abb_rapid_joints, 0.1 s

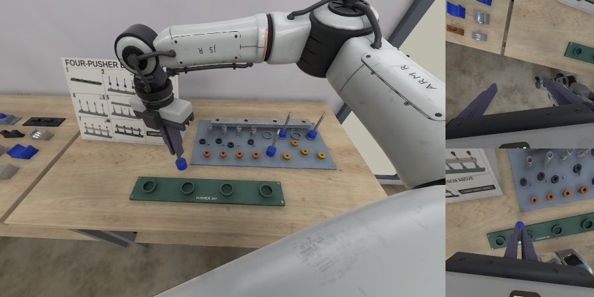R joints 102 11 -97 84 -78 86 -65, 461 -1 124, 0 0 -100, -67 -74 0, 9. L joints -12 118 23 97 118 -94 17, 392 442 257, 0 0 -100, 0 -100 0, 128. Torso joints 382. Base. Head -20 50. Camera 142 -26 478, 60 -22 -77, -34 -94 0
T_ROB_R: MoveAbsJ [101.8,10.8,-97.4,84.3,-77.8,86.3,-65.3], vmax, fine, tool0;
T_ROB_R: g_MoveTo 9.1;
T_ROB_L: MoveAbsJ [-12.4,118.1,22.5,97.0,118.2,-94.3,16.7], vmax, fine, tool0;
T_ROB_L: g_MoveTo 128.0;
Set_torso [381.7];
Set_base [0.0,0.0,0.0];
Set_head [-20.0,49.9];

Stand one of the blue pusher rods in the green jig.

T_ROB_R: MoveAbsJ [100.7,1.8,-96.9,78.0,-78.1,85.8,-62.5], vmax, fine, tool0;
T_ROB_R: g_MoveTo 0.0;
T_ROB_L: MoveAbsJ [-12.3,118.0,22.5,97.0,118.2,-94.3,16.7], vmax, fine, tool0;
Set_head [-19.9,49.9];
